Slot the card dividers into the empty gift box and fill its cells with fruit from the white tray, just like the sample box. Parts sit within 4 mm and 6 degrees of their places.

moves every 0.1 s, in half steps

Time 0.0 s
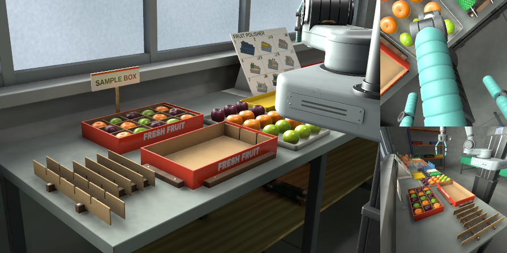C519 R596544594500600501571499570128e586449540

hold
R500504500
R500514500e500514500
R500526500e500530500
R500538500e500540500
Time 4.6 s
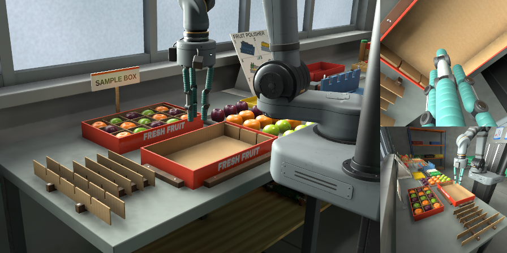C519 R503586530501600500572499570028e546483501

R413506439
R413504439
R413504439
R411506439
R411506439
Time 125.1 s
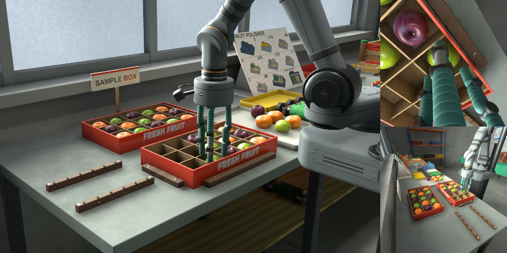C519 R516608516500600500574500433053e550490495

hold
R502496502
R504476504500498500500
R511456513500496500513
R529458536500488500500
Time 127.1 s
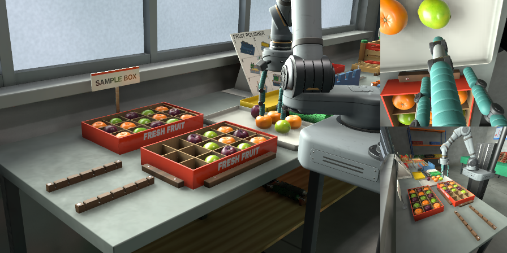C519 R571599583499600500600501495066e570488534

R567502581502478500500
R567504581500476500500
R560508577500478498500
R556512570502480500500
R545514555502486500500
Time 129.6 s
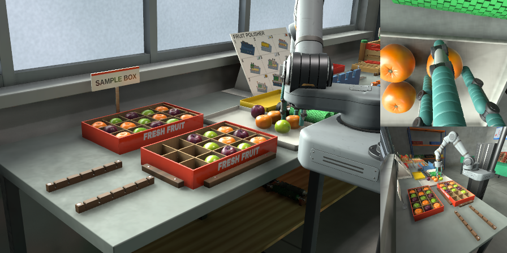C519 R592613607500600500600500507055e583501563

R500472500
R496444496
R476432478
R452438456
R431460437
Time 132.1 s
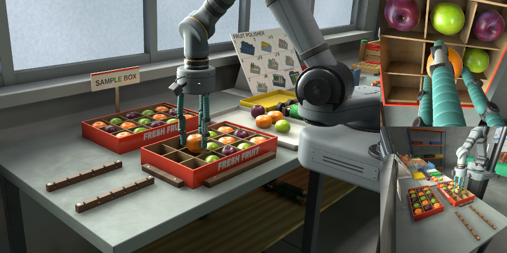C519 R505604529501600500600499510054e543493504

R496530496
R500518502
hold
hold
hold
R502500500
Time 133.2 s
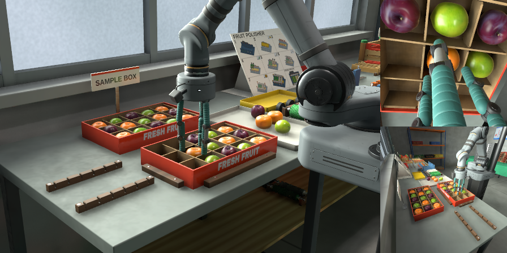C519 R505608529500600500599500510058e542494504

hold
R500496502
R504474504
R513454511500498500503
R539458533500494500500
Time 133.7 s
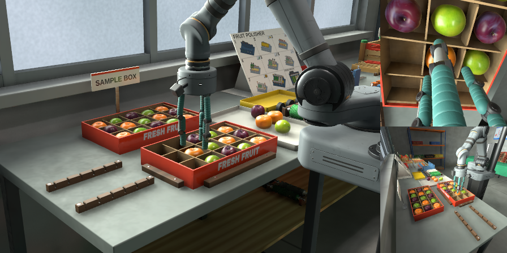C519 R506603531500600500599500511058e545492504

R563474555500490500500
R576488568498488500500
R580496572498486500500
R582500572500486498500
R582500572500486498500
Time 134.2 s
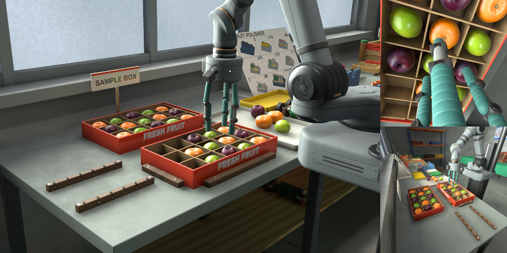C519 R526599548499600500598501522061e555488511

R582500572502486498500
R582500572502488498500
R580500572500488498500
R580500574500486500500
R580500572500486500500
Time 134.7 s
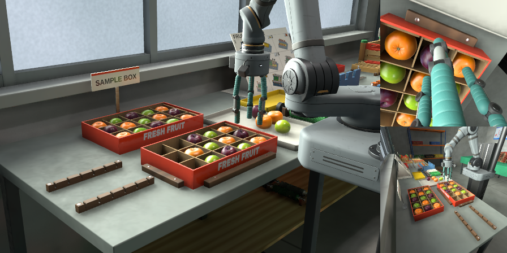C519 R549599567499600500594501534061e563487524

R582500572500486498500
R580502572502486498500e526512552
R580504572502488500500
R576508566500488500500
R569512563502488500500
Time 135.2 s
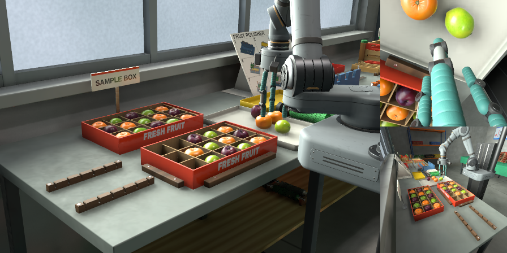C519 R569599584499600500590501544061e571490540

R556514552502492498500
R541514537502496498500
R522508520
R507502507
hold
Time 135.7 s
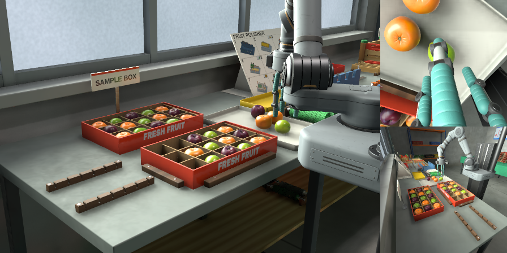C519 R580603595500600500587500549061e576492548

hold
hold
R500526500
R500550500
R500554500
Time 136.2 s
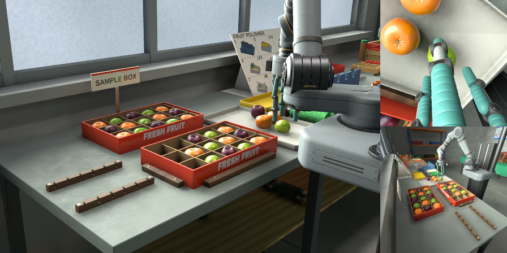C519 R580608594500600500587500549061e576494551

R500542500
R500522500
R500506500
hold
R500500500500498500485
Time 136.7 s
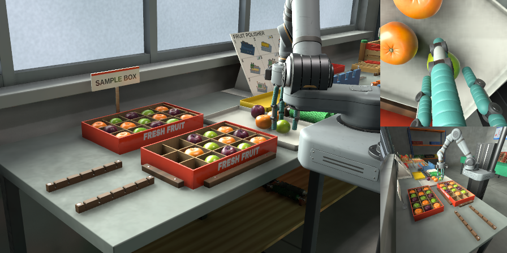C519 R580614594500600500587500549061e576496554

hold
hold
hold
hold
hold
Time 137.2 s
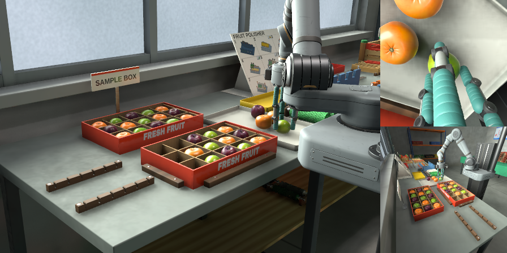C519 R580614594500600500587500550049e576496554

R500494500
R500470500
R496444496
R472432482500502500500
R447438466
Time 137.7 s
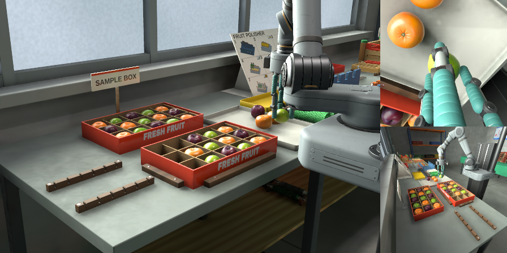C519 R577602592500600500587500549048e574492547

R424460452
R411484445498502500500
R409498441
R407500441500502500500
R409500441500502500500
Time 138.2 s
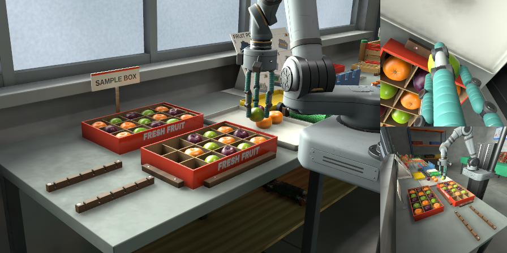C519 R552598577501600500588499548048e564488533

R407500441
R407500443500502502500
R407500443
R409500441498502502500
R409500441498502500500e459514467
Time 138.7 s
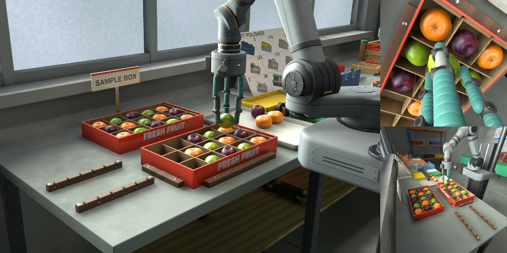C519 R529598563500600500589500546048e554489523

R407500443500502500500
R407500441500502502500
R411498445500502502500
R418500450500502502500
R426506454500502502500
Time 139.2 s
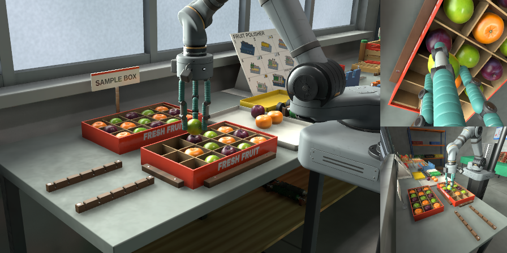C519 R503598547501600500590499544048e542493515

R434512459
R452524472
R468536482
R485538491
R496530498
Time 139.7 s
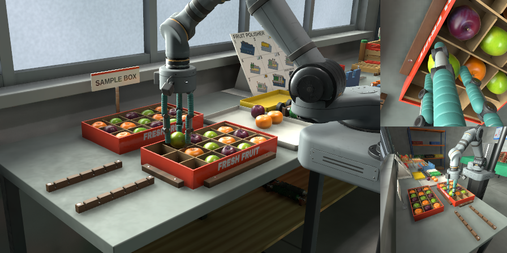C519 R493606541500600500590499544049e534499514

R502516502
R502506500
hold
hold
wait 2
R502500498
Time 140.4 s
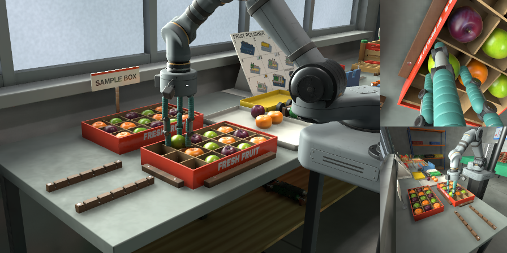C519 R493608541500600500590500544048e533499514

R502500498500502500504
hold
hold
hold
R500496502
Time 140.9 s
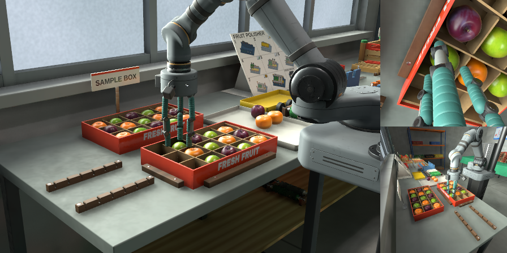C519 R494608541500600500590500543053e533499514

R504474506
R513454513500500500513
R535458533
R561472555
R574488570498502500500
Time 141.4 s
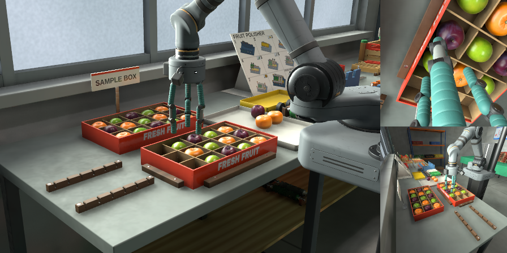C519 R501599548499600501590500543066e540494516

R578496574
R578500572500504498500
R578500572
R578500574e531498540
R578500574500502500500e531502540
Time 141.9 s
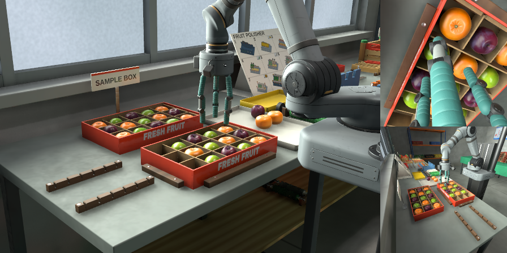C519 R523599568500600500591500541066e550492527

R580500574
R578500574500504498500
R578500574
R578502574
R578502572502502500500
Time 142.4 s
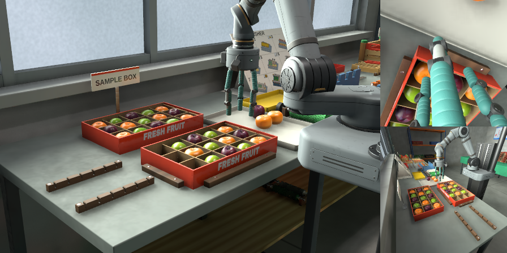C519 R544599587500600499592500539066e559493540

R578502574502504500500
R574508570
R567514563
R556516552
R541512539502502500500
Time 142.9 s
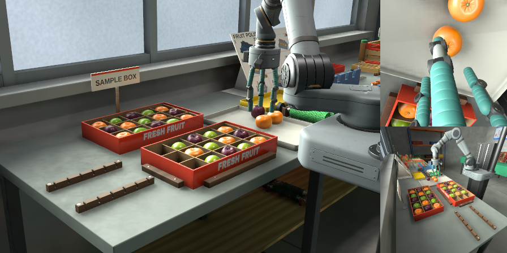C519 R564602605500600499593500538066e568496555

R522506522
hold
hold
R500500498
hold
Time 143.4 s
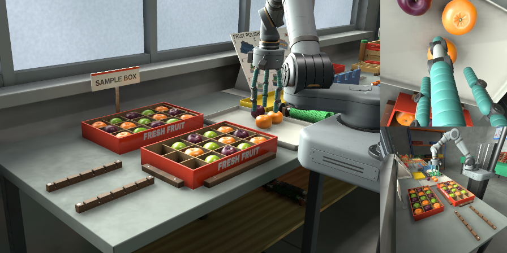C519 R566602607500600500593500537066e570497557

hold
R498526500
R498550500
R500556500
R502544500500500500500
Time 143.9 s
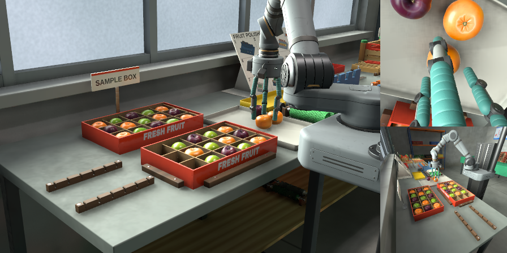C519 R566611607500600500593500537066e569500561

R500524500
hold
R500500500
R500500500500500500486
R500500500
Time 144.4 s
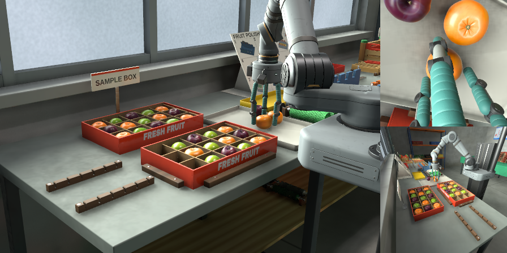C519 R566614608500600500593500537063e569502562

hold
hold
hold
hold
R500494500
R500470500
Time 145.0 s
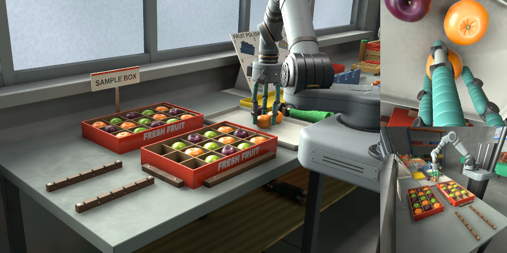C519 R566614607500600500593500537054e569502562

R496442496
R476432478500502500500
R454438456500504500500
R435462437500506500500
R424484428500508498500e461490435
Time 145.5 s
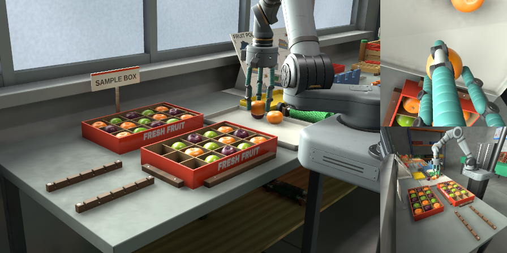C519 R560599601500600501594500535054e565494549

R420496426498508498500
R420498424498508500500
R420500424500508500500
R422500426500508500500
R420500424498506500500
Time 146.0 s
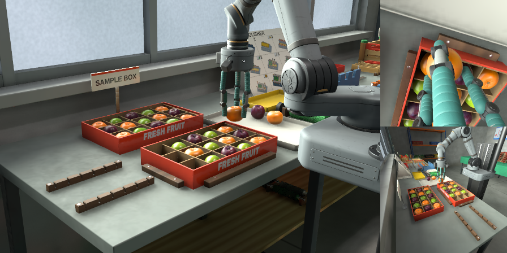C519 R535599579500600501596499527054e555492533

R420500426498506500500
R422500426500508500500
R420500424500508502500
R420500424500506502500
R420500426498506500500
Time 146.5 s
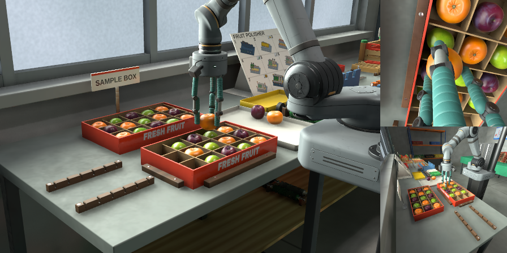C519 R513599559500600500598500520054e546493521

R420500426498508500500
R422500426500508502500
R424498428500508502500
R426498432500506502500
R435504439500506500500e465522467
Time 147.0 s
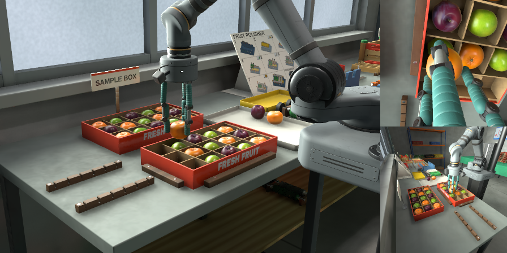C519 R492598539500600500599500513054e536496511

R444512448e468524471
R459522461498504502500
R472532474
R485536489
R494532496500500502500
